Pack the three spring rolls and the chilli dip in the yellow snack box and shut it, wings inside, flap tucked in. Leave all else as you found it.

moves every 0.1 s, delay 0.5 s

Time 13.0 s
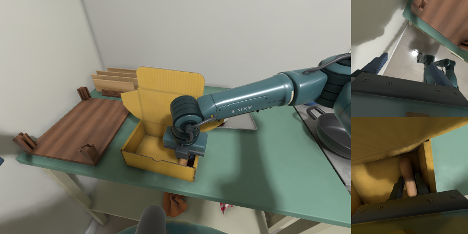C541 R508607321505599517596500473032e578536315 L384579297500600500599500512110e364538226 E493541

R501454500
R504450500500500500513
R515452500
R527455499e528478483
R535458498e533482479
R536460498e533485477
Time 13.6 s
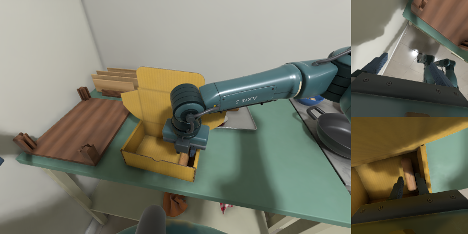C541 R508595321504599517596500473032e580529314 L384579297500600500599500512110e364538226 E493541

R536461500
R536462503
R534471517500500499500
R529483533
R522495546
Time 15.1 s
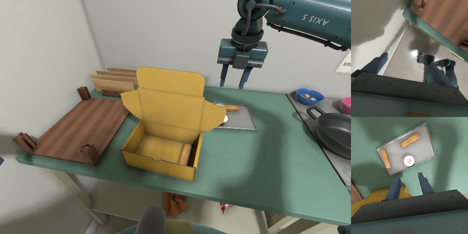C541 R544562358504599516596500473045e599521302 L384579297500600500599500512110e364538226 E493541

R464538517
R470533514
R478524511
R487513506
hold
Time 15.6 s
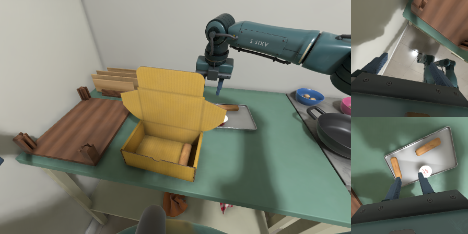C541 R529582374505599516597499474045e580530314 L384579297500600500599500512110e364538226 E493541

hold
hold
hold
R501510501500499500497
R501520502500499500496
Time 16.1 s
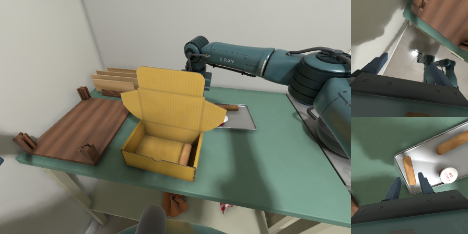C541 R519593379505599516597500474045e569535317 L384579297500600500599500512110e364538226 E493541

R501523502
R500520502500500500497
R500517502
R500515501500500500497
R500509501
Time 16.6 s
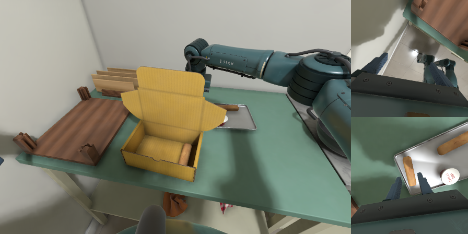C541 R519597379505599516597500475041e569537317 L384579297500600500599500512110e364538226 E493541

R500503500501500500497
hold
R500500500500500501497
hold
R500500500500500500497
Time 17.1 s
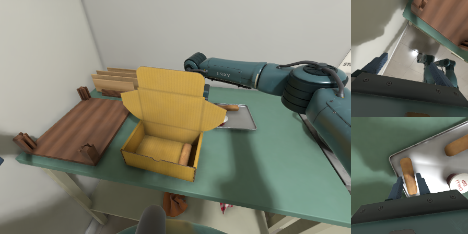C541 R520605380505599516597499475035e568541317 L384579297500600500599500512110e364538226 E493541

hold
hold
R500500500
hold
R500500500500500500497
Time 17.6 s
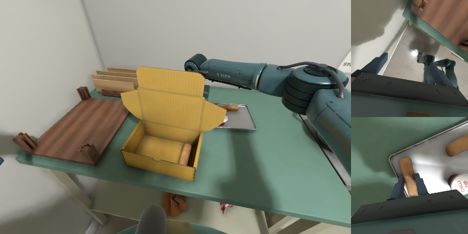C541 R520606380504598517597500475027e568542317 L384579297500600500599500512110e364538226 E493541

R500500500500500500496
R500498500
R500485498
R502469496
R510458492
R519455488
R524456485499501500500
R526457484
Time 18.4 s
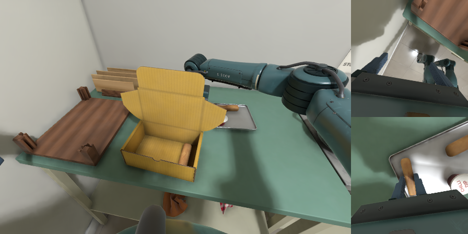C541 R520605380504598517597500475024e569541317 L384579297500600500599500512110e364538226 E493541

R527457484e527477486
R527457484
R527457483
R525458481
R519461474
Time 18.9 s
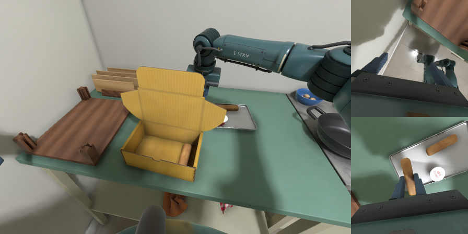C541 R526584375504598517597500474024e578531314 L384579297500600500599500512110e364538226 E493541

R509469465
R496483457
R485496453
R479502451499501500500
R478503451e503493495
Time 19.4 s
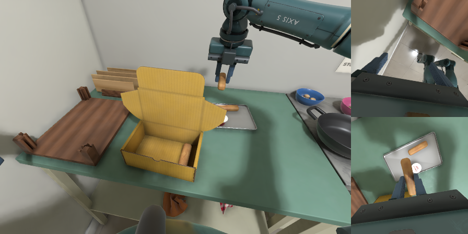C541 R542559364504598517597500474024e594519304 L384579297500600500599500512110e364538226 E493541

R478504450
R477504451
R475507453
R472511458
R467521474e477495513
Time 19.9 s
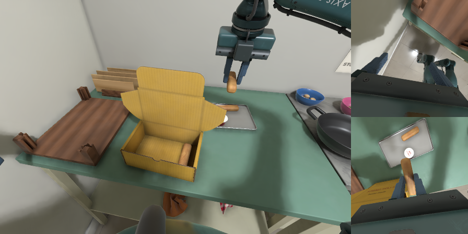C541 R537553340505598517596500474024e600516299 L384579297500600500599500512110e364538226 E493541

R463531491e469500518
R463537505
R464538513500500501500
R465538516
R466537516
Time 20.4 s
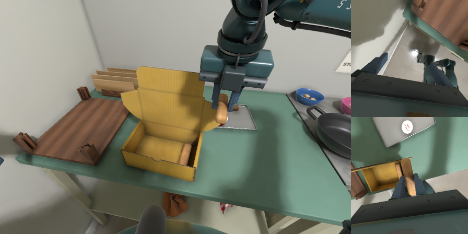C541 R524557316505598517596500473024e593513302 L384579297500600500599500512110e364538226 E493541

R472531514
R480522510
R489512506
R496504502
hold
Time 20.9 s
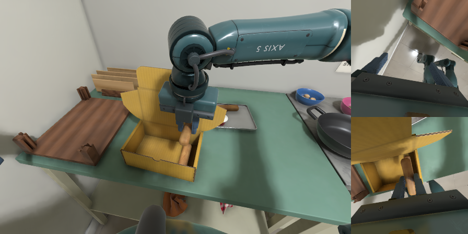C541 R504576320505598517596500473024e574519313 L384579297500600500599500512110e364538226 E493541

hold
R500513501
R500526501
R500535500
R500536500
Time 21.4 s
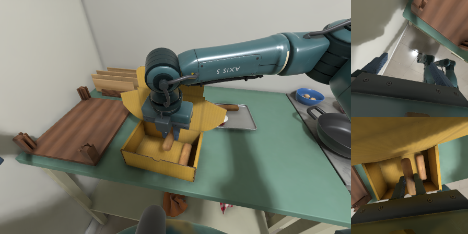C541 R497585324505598517596500473024e569523315 L384579297500600500599500512110e364538226 E493541

R500530500e497511502
R501522500e497507501
R503514499e501508501
R504509499500500500508e504504500
R503504500e503501500
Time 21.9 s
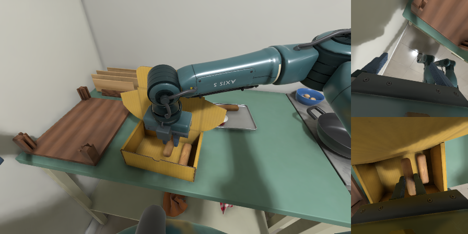C541 R497596324505598517596500473024e568530316 L384579297500600500599500512110e364538226 E493541

hold
hold
hold
hold
hold
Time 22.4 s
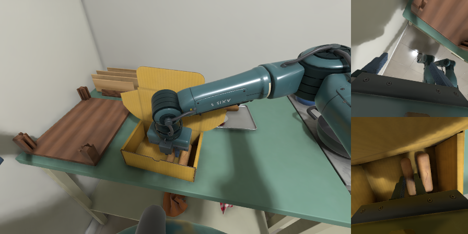C541 R498605324505598517596500473028e568532317 L384579297500600500599500512110e364538226 E493541

R500483500
R501466500
R502454499500501500500
R506450498500503500513
R518452497500507500500
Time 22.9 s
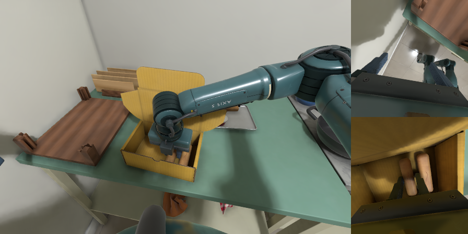C541 R498606324505598517596500473032e568533317 L384579297500600500599500512110e364538226 E493541

R530457494500512501500
R536459493501515501500
R537460493501516500500e532480481
R537462496500517500500e531482479
R540464501500517501500e532487478
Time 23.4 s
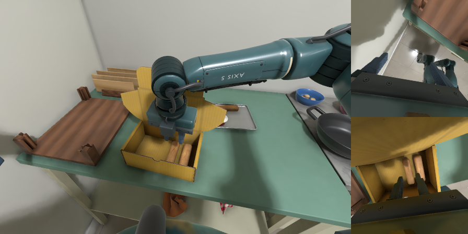C541 R502583323505598517595500468041e574522314 L384579297500600500599500512110e364538226 E493541

R543473512501517501500
R544483524501517500500
R543492532501517500500
R541496536501517500500
R538502538501516500500
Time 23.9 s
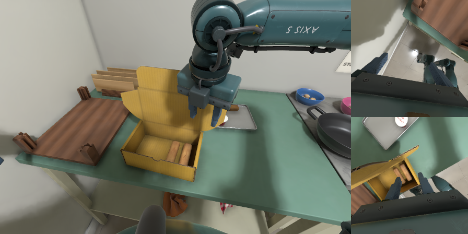C541 R522561321509598516581503442045e592512303 L384579297500600500599500512110e364538226 E493541

R534508541501516500500
R525519542501516500500e499508504
R516528542501516500500e492509510
R509533541502516500500e487510514
R505536541502516501500
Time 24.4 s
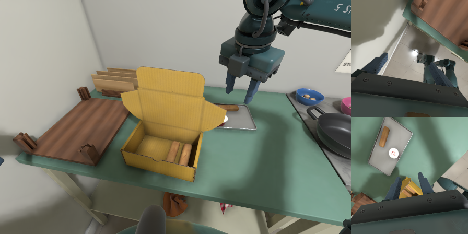C541 R543557335512598515562504421045e602515297 L384579297500600500599500512110e364538226 E493541

R503536541502515501500
R503538541502515500500
R503537541502515500500
R503536540502515501500
R502530533502512501500
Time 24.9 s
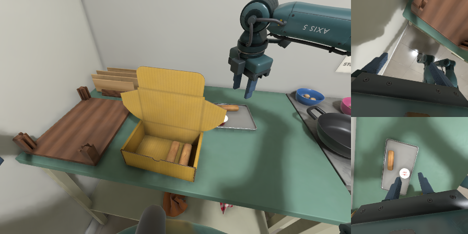C541 R554571359515598511532506405045e600522302 L384579297500600500599500512110e364538226 E493541

R501523525502509500500
R499512514501505500500
hold
hold
R499500500
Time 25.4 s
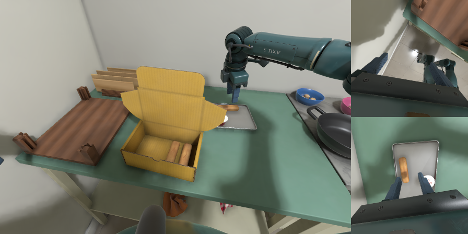C541 R557590380517598508505508400045e586531311 L384579297500600500599500512110e364538226 E493541

R500502501500500500497
R501511501500499500496
R502521501
R502524501500499500497
R502521501
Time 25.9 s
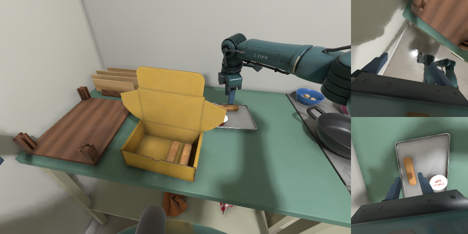C541 R557593383517598508500508400045e582533313 L384579297500600500599500512110e364538226 E493541

R501519501500500500497
R502517501
R501510500500500500497
R500503500
R500500500501500500497
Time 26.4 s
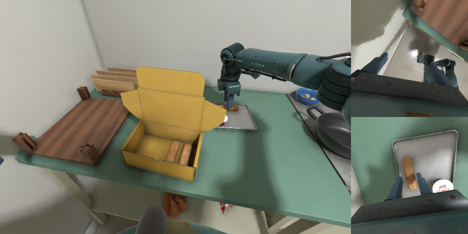C541 R557601384517598508501508400038e582537313 L384579297500600500599500512110e364538226 E493541

hold
R500500500500500500500
R500500500500500500497
hold
hold
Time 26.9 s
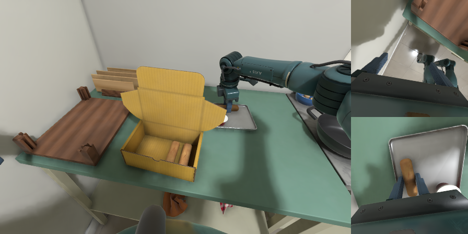C541 R558606384517598508501508400029e582540314 L384579297500600500599500512110e364538226 E493541

hold
hold
hold
hold
hold
hold
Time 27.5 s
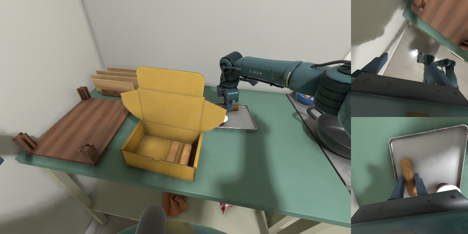C541 R558606384517598509501509400027e582540314 L384579297500600500599500512110e364538226 E493541

R500498500
R499485498
R497469495500499500500
R496461484499495500497
R497461472499491500509
R497462464499488500500
R497463461499487499497e527477481
R496464461498487499500
R497464462498487499500
R497464461498486500496
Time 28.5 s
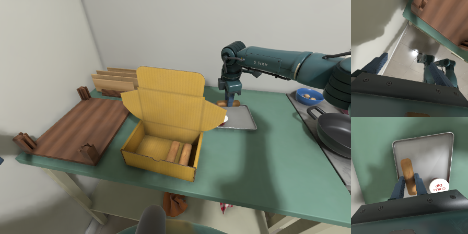C541 R557596381517598509505509400026e586534312 L384579297500600500599500512110e364538226 E493541

R496464460498487500509
R495464460499487499497
R493466460499486499496
R485473460498485499509
R475482460498485499500
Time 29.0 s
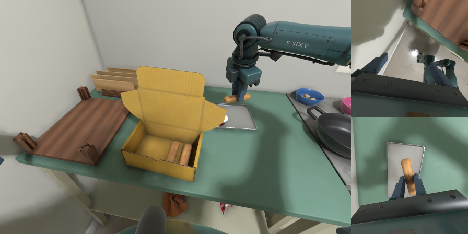C541 R555573359516598513530507405023e602522300 L384579297500600500599500512110e364538226 E493541

R465493462498486499500e490488504
R459502465498486500500e484488509
R457506467498486500500
R456508468499487500500
R456511473499486500500
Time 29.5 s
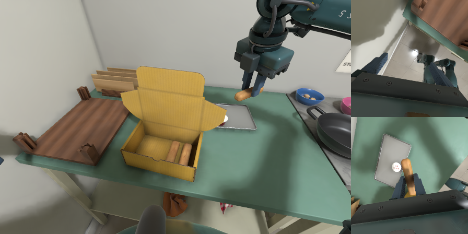C541 R549557337513598515554505416023e606516294 L384579297500600500599500512110e364538226 E493541

R454515479498485500500
R454522492498485500500e461500520
R457527505499486500500
R459531513500486500500
R460532518500487500500
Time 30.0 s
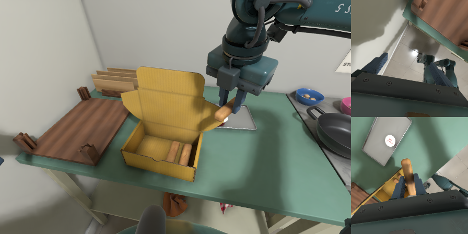C541 R528558319511598516574503433024e594511301 L384579297500600500599500512110e364538226 E493541

R461533519499487500500
R462532519500487500500
R469526516500489500500
R477519512500492500500
R488511508
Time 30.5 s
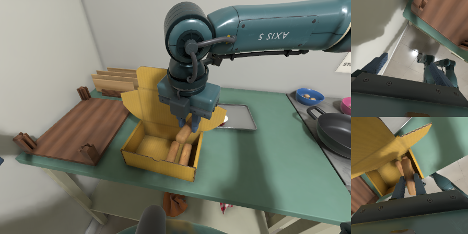C541 R504572319507598517589501455024e573515312 L384579297500600500599500512110e364538226 E493541

R497503503
hold
hold
R500513500500499500500
R501526500
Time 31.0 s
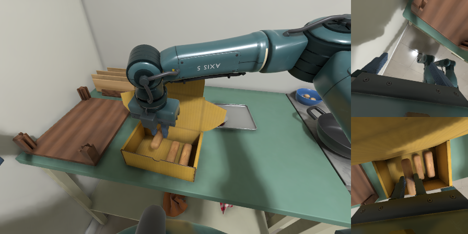C541 R488585327505599516596500473024e559523316 L384579297500600500599500512110e364538226 E493541

R501535500
R501537500e497516503
R500531499e496512502
R500522499
R502514499
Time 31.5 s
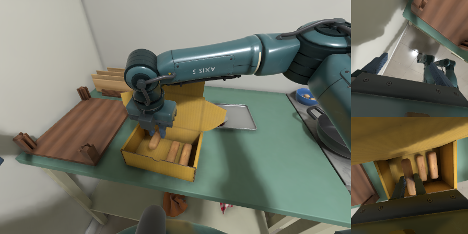C541 R488587327504599517596500473024e559524316 L384579298500600500599500512110e364538226 E493541

R505508499500500500510
R505506499500500500508
hold
hold
hold
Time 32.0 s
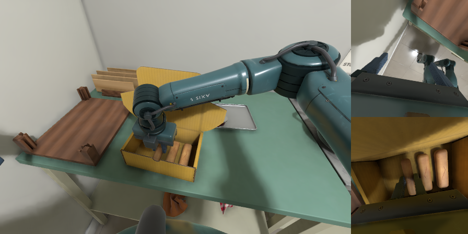C541 R488605327504599517596500474024e558532318 L384579297500600500599500512110e364538226 E493541

hold
R500483500
R500465500
R503454500
R508452499500499500540
R526465496500495500500
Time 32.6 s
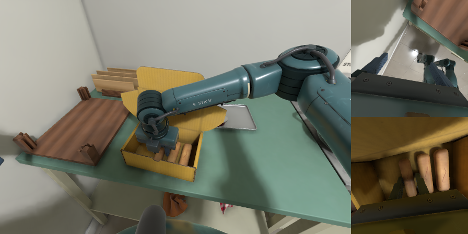C541 R489607326504599517596500474032e559533318 L384579297500600500599500512110e364538226 E493541

R544483493500492499500
R553492492500490499500
R554493492500490500500
R554493492500490500500
R554494493501490499500e555502470
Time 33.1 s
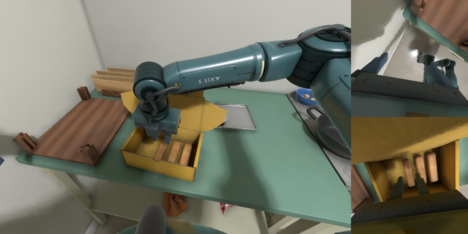C541 R492587326503598517597501476041e567523315 L384579297500600500599500512110e364538226 E493541

R555496496501490499500e556504464
R554498499500490500500
R554501507500490499500
R551506516500489499500
R541510528500489499500
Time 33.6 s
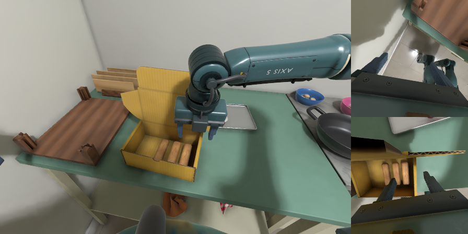C541 R520582322500598518600501494072e597523303 L384579297500600500599500512110e364538226 E493541

R531512540501488499500
R512512547501488499500
R495511550501489499500e481499525
R485511553501489499500e473496532
R483510551501490500500
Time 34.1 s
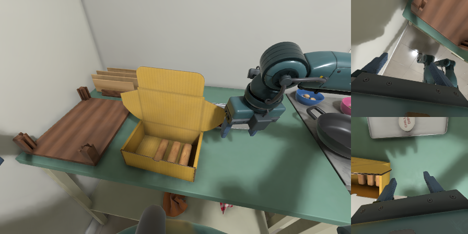C541 R548582325496598519599501514072e619531284 L384579297500600500599500512110e364538226 E493541

R484508542501492500500
R487506531501494500500
R492503518
R497501506501499500500
hold
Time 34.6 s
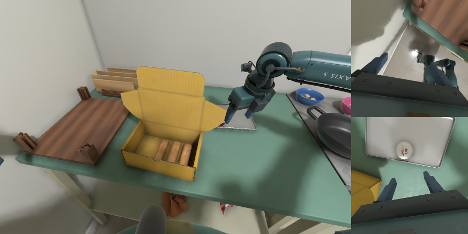C541 R551588348493598519595500532072e613532292 L384579297500600500599500512110e364538226 E493541

hold
R498511501500500500497
R497521502500500500496
R497524503
R498521502500500500497
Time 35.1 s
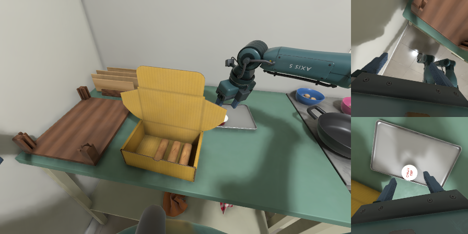C541 R546591362491598519591500541072e604532300 L384579297500600500599500512110e364538226 E493541

R499519502
R499517501500500500497
R499510501
R500503500500500500497
hold
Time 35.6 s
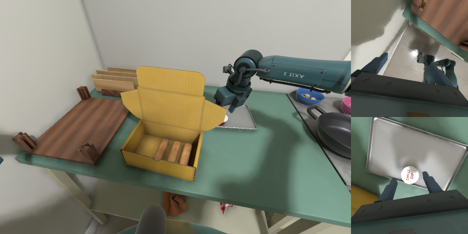C541 R545598363492598519591500541068e603535301 L384579297500600500599500512110e364538226 E493541

R501499500500500500497
hold
R500500500500500500497
hold
R500500500500500500497
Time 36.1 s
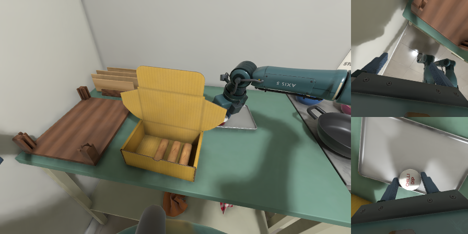C541 R545605364492598519591500541059e603538302 L384579297500600500599500512110e364538226 E493541

hold
hold
hold
hold
hold
hold
